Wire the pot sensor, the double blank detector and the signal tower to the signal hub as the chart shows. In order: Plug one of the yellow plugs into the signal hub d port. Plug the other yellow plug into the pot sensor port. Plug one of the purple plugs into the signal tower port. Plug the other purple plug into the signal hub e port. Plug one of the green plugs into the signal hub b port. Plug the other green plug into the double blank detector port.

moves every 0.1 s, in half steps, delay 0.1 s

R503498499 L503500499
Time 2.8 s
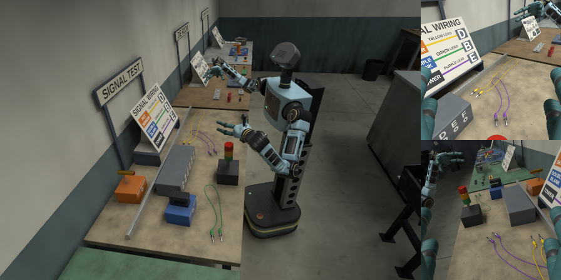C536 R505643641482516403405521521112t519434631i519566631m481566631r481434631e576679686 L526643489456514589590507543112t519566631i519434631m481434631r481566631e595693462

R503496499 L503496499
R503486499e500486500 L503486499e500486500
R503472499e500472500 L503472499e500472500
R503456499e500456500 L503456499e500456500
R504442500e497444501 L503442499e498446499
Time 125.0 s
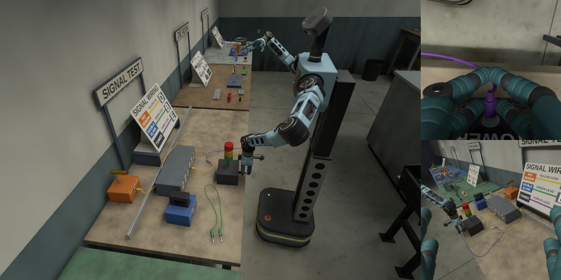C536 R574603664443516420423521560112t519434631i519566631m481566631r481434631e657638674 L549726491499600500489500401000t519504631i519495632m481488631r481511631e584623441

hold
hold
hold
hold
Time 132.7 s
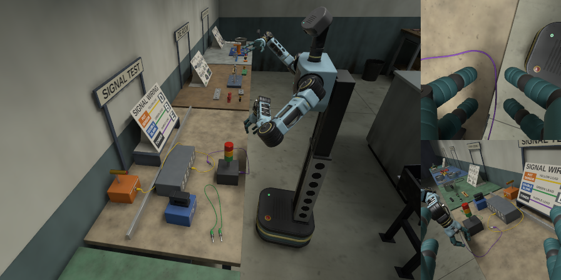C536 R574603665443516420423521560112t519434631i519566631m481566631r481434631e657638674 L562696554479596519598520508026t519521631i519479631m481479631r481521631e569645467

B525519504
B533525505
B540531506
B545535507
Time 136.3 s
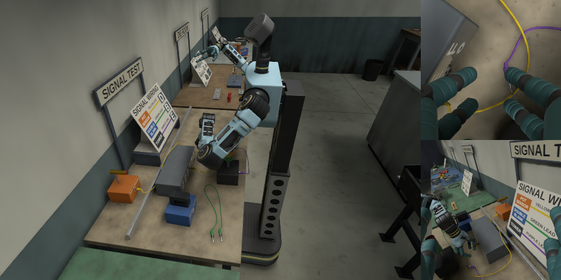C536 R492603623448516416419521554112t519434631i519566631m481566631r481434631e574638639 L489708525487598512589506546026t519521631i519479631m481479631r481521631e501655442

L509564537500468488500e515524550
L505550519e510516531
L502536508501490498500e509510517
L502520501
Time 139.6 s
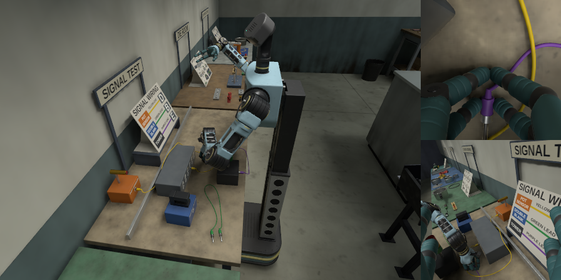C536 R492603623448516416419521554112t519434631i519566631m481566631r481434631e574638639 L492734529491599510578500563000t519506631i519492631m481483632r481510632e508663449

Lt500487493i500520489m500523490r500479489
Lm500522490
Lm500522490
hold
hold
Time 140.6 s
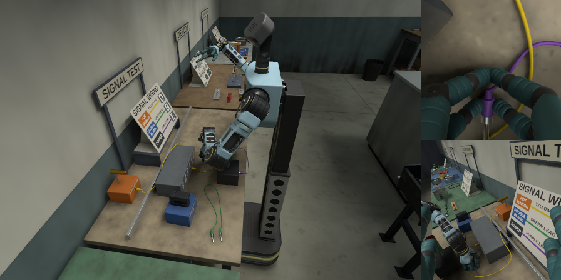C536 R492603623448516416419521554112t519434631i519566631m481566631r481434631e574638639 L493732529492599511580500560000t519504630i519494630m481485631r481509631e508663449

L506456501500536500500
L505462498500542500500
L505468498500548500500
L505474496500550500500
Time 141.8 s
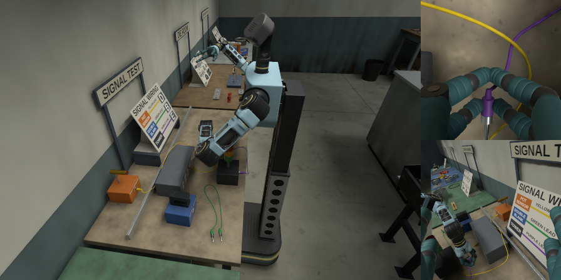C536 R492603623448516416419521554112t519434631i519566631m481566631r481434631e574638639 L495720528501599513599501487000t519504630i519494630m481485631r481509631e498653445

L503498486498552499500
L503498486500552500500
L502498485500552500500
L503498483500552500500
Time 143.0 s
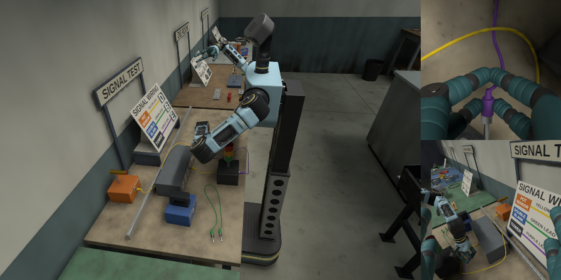C536 R492603623448516416419521554112t519434631i519566631m481566631r481434631e574638639 L495720521511599507554500416000t519504630i519494630m481485631r481509631e494646443

L499506477500552500500
L498506476500552500500
L496506475499552502500
L494508474499552502500
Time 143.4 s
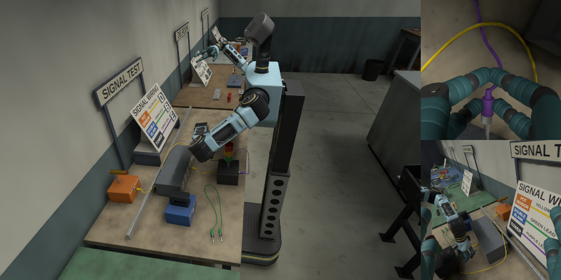C536 R492603623448516416419521554112t519434631i519566631m481566631r481434631e574638639 L495721517512599504528500404000t519504630i519494630m481485631r481509631e492644442

L494512474500550500500
L491514474500546500500
L489518475500538500500
L490516481500530500500
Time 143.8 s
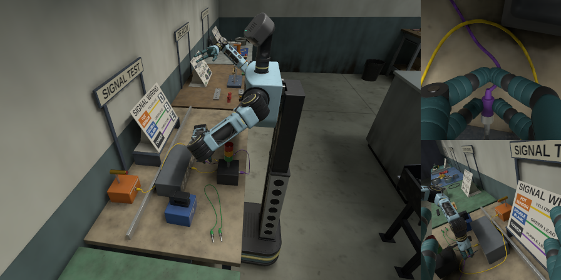C536 R492603623448516416419521554112t519434631i519566631m481566631r481434631e574638639 L493723513512599501501500400000t519504630i519494630m481485631r481509631e491642441

L492514486500520500500
L496508491
hold
hold
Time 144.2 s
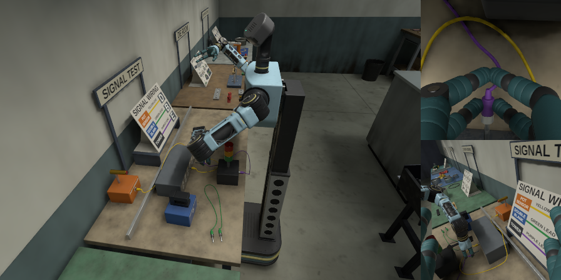C536 R492603623448516416419521554112t519434631i519566631m481566631r481434631e574638639 L492725511513599499490500400000t519504630i519494630m481485631r481509631e491642441

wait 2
L497498498500502500500
L490498497500504500500
L483498497500506500500
L479500497
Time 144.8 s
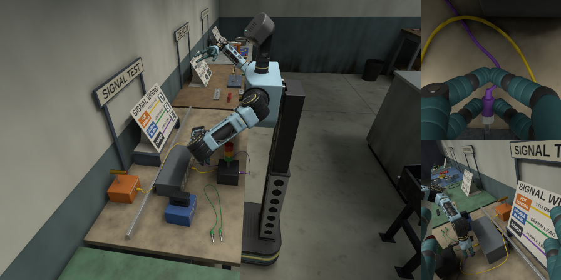C536 R492603623448516416419521554112t519434631i519566631m481566631r481434631e574638639 L491725511513599499489500401000t519504630i519494630m481485631r481509631e491642441

L478500499
L478500502
L481498501
L486498501
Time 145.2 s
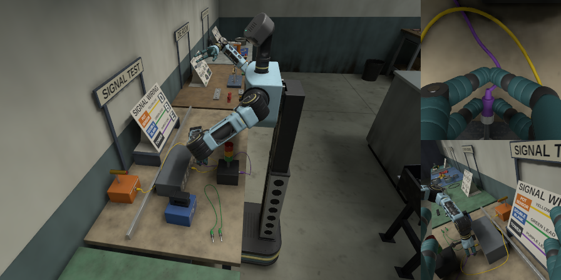C536 R492603623448516416419521554112t519434631i519566631m481566631r481434631e574638639 L487725512513599499487500401000t519504630i519494630m481485631r481509631e491641442

hold
hold
hold
hold
L491500500500502504500t500486492i500522487m500525488r500477487
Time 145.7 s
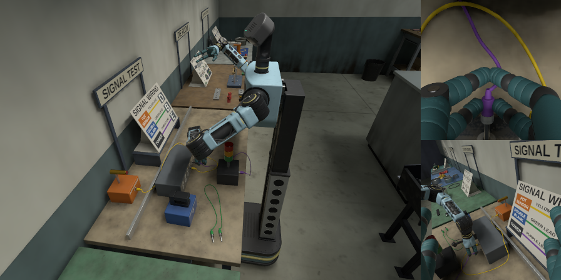C536 R492603623448516416419521554112t519434631i519566631m481566631r481434631e574638639 L486725512513599499487500401000t519504630i519494630m481485631r481509631e490641443

L481500501501502507500t500484491i500525485m500528486r500474485
L471500502501500510500i500525484m500528485r500473484
L469500503503500511500t500484491m500528485e492492507
L463500504502500513500
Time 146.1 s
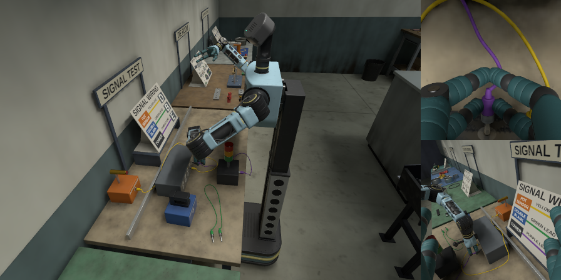C536 R492603623448516416419521554112t519434631i519566631m481566631r481434631e574638639 L484725512510600499487500401000t519504630i519494630m481486631r481509631e490641443

L464502503501500510500i500525484
L467502502502500508500
L471502502
hold
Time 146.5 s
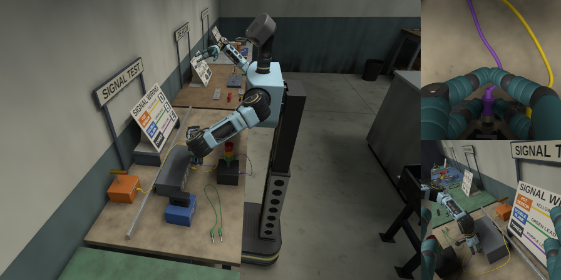C536 R493602623448516416419521554112t519434631i519566631m481566631r481434631e574638639 L480725513505600500486500401000t519504630i519494630m481486631r481509631e489640444

hold
L494502499
L499502497
L505502496
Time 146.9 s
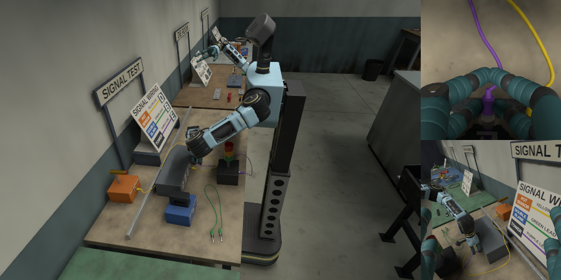C536 R493602623448516416419521554112t519434631i519566631m481566631r481434631e574638639 L479725513504600500486501401000t519504630i519494630m481486631r481509631e489640444

L507502495
L509502496499500502500
hold
L506500497
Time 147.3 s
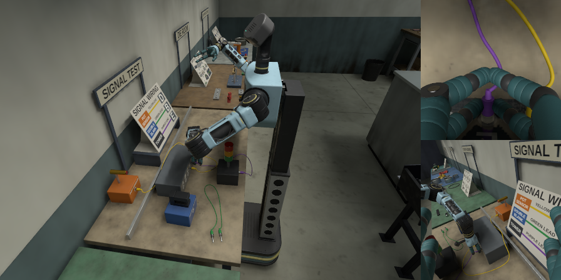C536 R491603623448516416419521554112t519434631i519566631m481566631r481434631e574638639 L480725513504600500486500401000t519504630i519494630m481485631r481509631e489640443

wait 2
Lr500474484
Lt500492494i500516490m500520490r500482489
Lt500506499i500499497m500506497r500499497
Lt500516501i500486501m500495500r500511500
Lt500515502i500485502m500493501r500512501
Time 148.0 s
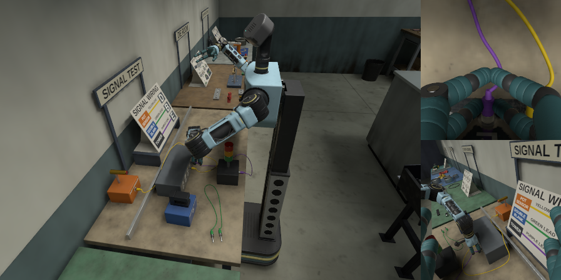C536 R492603623448516416419521554112t519434631i519566631m481566631r481434631e574639639 L480725513503600500486500401000t519506629i519494629m481485631r481510630e489640443

Lm500493501r500512501
Lr500506501
Lm500499500r500502500
hold
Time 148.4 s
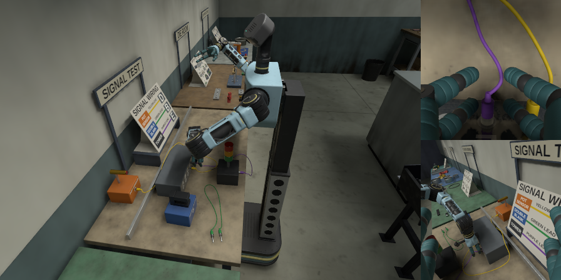C536 R492603623448516416419521554112t519434631i519566631m481566631r481434631e574639639 L480725512503600500486500401024t519521631i519480631m481479631r481522631e489640443

L504492497r500499500
L508482498
L513464493502498501500
L519450487502494501500
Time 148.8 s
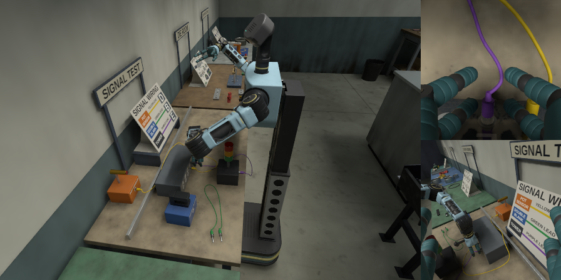C536 R492603623448516416419521554112t519434631i519566631m481566631r481434631e574638639 L481724513503600500486500401025t519521631i519479631m481478631r481521631e489640443

L520440468502486501500
L523440444502474501500
L519446410503458502500
L517458381505442503500
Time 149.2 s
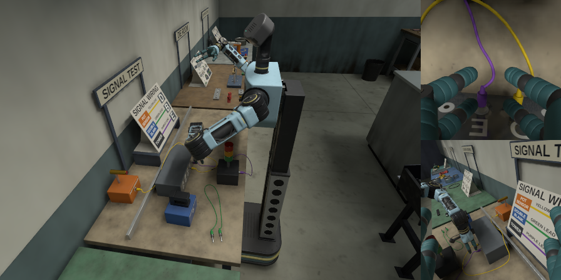C536 R492603623448516416419521554112t519434631i519566631m481566631r481434631e574639639 L483716509502600501493501400025t519521631i519479631m481478631r481521631e490636436

L519468357504432505500
L526474345503428504500e594446367
L537478342500430504500
L551482345495432504500
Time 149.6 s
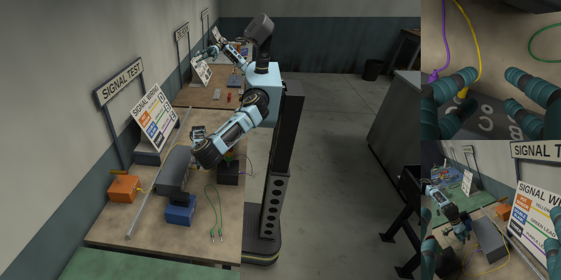C536 R492603623448516416419521554112t519434631i519566631m481566631r481434631e574639639 L486710489499600504526504403025t519521631i519479631m481478631r481521631e501630416

L560486348493436505500
L564490350491436504500
L557496351490432501500
L546500354491426500500
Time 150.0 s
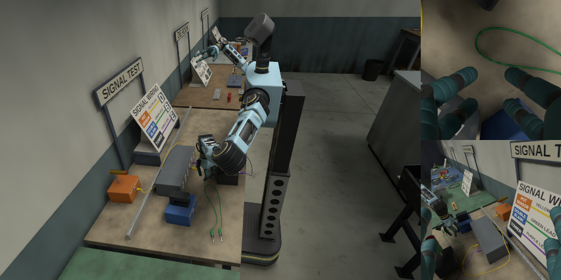C536 R492603623448516416419521554112t519434631i519566631m481566631r481434631e574638639 L494707465495600501558503419025t519521631i519479631m481478631r481521631e520620399

L531506355494420499500
L521510353499416497500
L512518353505414498500e587444489
L508524355513416498500e576454495
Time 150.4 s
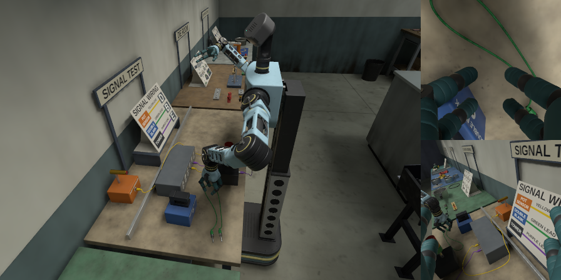C536 R492603623448516416419521554112t519434631i519566631m481566631r481434631e574638639 L500708442497600496586501450025t519521631i519479631m481478631r481521631e537608393

L503534364520420497500e556474499
L500540374523428497500
L497546395522442498500
L498546418517456498500
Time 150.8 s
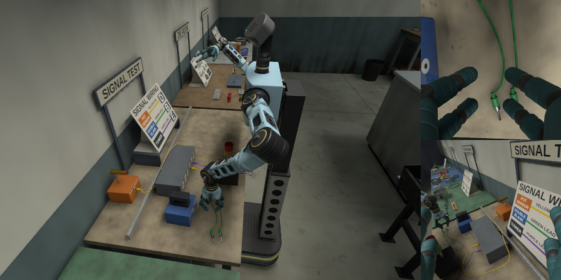C536 R492603623448516416419521554112t519434631i519566631m481566631r481434631e574638639 L501713420499600505600501492025t519521631i519479631m481479631r481521631e547603392

L499542449
L500532472504486500500
L501520489
L502510497
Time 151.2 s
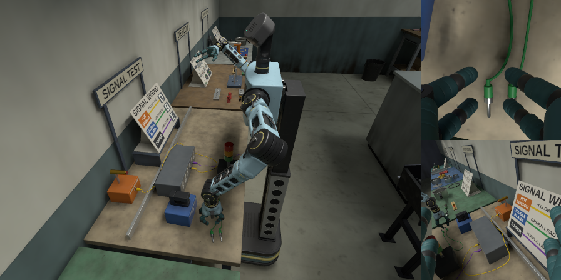C536 R492603623448516416419521554112t519434631i519566631m481566631r481434631e574638639 L500720410499599512599500511025t519521631i519479631m481479631r481521631e546604392

hold
hold
hold
L499512497
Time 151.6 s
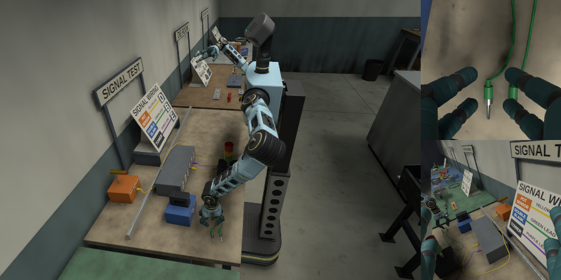C536 R492603623448516416419521554112t519434631i519566631m481566631r481434631e574638639 L500721410498599512599500512025t519521631i519479631m481479631r481521631e545605392

L497526496502500501500
L497542494
L498550492502498501500
L500552488
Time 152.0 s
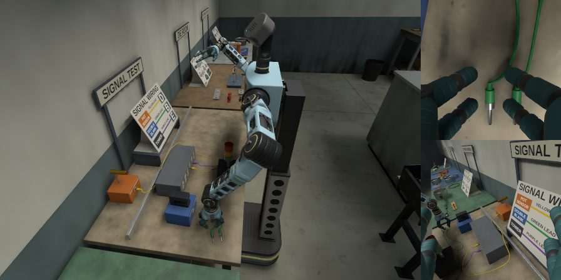C536 R492603623448516416419521554112t519434631i519566631m481566631r481434631e574638639 L500726409498599513599500512025t519521631i519479631m481479631r481521631e542607392

L501546489
L502536492
L503524495500500500500
L502514497
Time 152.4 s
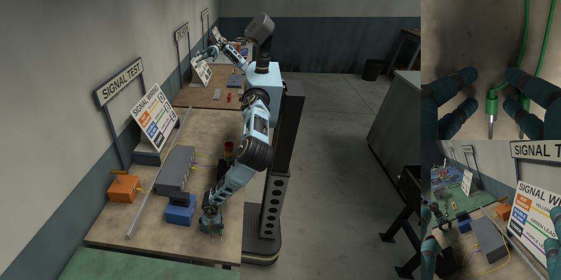C536 R492603623448516416419521554112t519434631i519566631m481566631r481434631e574638639 L499733408498599513599500513025t519521631i519479631m481479631r481521631e537611393

hold
L503502499
hold
hold
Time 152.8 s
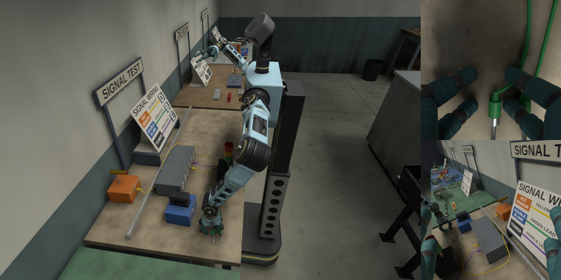C536 R492603623448516416419521554112t519434631i519566631m481566631r481434631e574638639 L499734408498599513599500513025t519521631i519479631m481479631r481521631e536612393

hold
L509502496500512500500
L515502494500524500500
L515502494500524500500
Lm500501500
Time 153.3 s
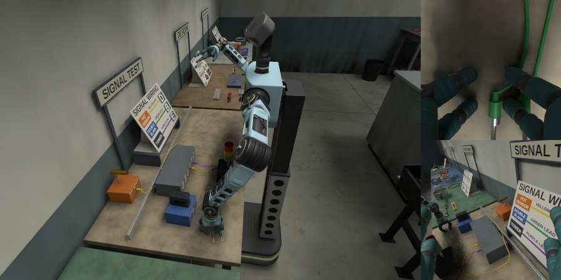C536 R492603623448516416419521554112t519434631i519566631m481566631r481434631e574638639 L500734408499599513600500508025t519521631i519479631m481478631r481521631e536612393

Lr500501501
Lm500502500
Lr500502501
Lm500502500
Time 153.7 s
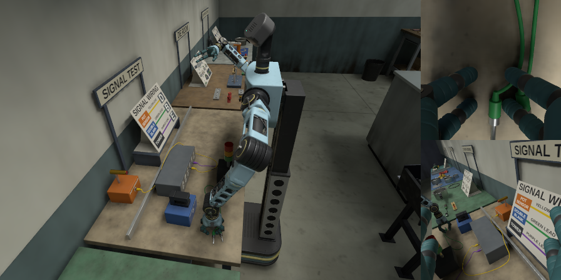C536 R492603623448516416419521554112t519434631i519566631m481566631r481434631e574638639 L501734407499599513600500501025t519521631i519479631m481478631r481520631e536612393

Lt500495500i500505500m500506500r500496500
Lm500505500
Lt500495500i500505500m500505500r500495500
Lt500495500i500505500m500505500r500495500
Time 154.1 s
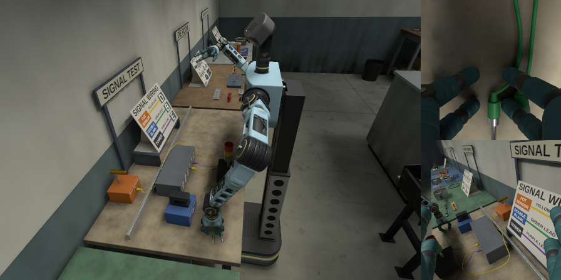C536 R492603623448516416419521554112t519434631i519566631m481566631r481434631e574638639 L501734407500599513600500501019t519517631i519482631m481481631r481518631e536612393

Lt500495500i500505500m500505500r500495500
Lt500495500i500505500m500505500r500495500
Lt500495500i500505500m500505500r500495500
Lt500495500i500505500m500506500r500495500
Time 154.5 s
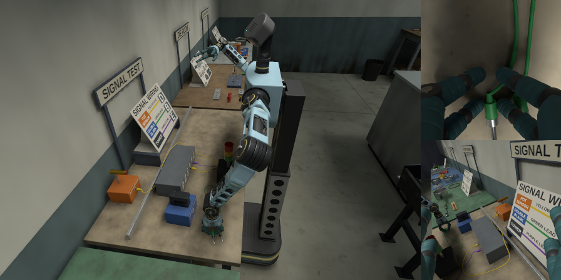C536 R492603623448516416419521554112t519434631i519566631m481566631r481434631e574638639 L501734407499599513600500501007t519511631i519488631m481485631r481514631e536612393

Lt500495500i500505500m500501500r500500499
L503504499503500499500t500495500i500505500r500500499
Lt500499499i500502499m500504498r500496498
Lt500496498i500507497m500510497r500490497
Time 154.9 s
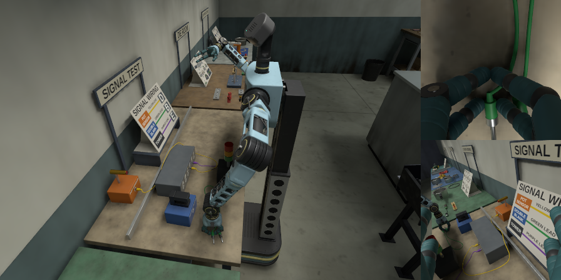C536 R492603623448516416419521554112t519434631i519566631m481566631r481434631e574638639 L501734407499599513600501501000t519506632i519492632m481486632r481514631e536612393

Lt500492495i500514493m500517494r500483494
L504502500t500487493i500520488m500523489r500478489
Lm500523489
Li500519489m500523489r500479489
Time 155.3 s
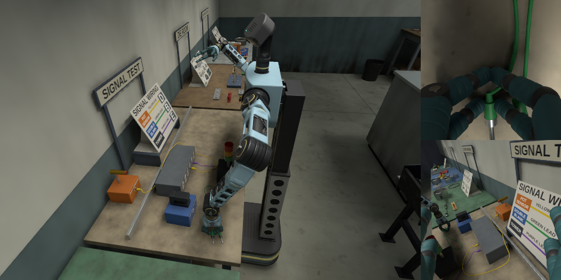C536 R492603623448516416419521554112t519434631i519566631m481566631r481434631e574638639 L501734407499599514600500501000t519505630i519494631m481487631r481511631e536612393

hold
hold
hold
hold
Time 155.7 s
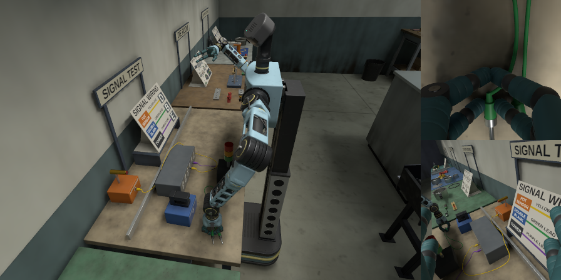C536 R492603623448516416419521554112t519434631i519566631m481566631r481434631e574638639 L501734407499599514600500501000t519505630i519494630m481487631r481511631e536612393

hold
hold
hold
hold
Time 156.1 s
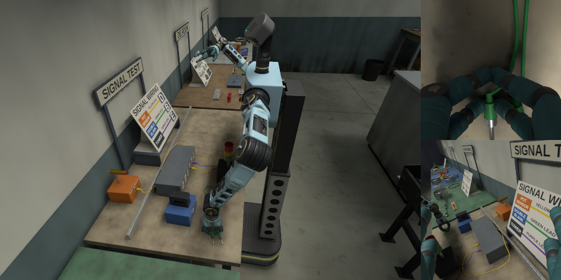C536 R492603623448516416419521554112t519434631i519566631m481566631r481434631e574638639 L501734407499599514600500501000t519505630i519494630m481487631r481511631e536612393

hold
hold
hold
hold
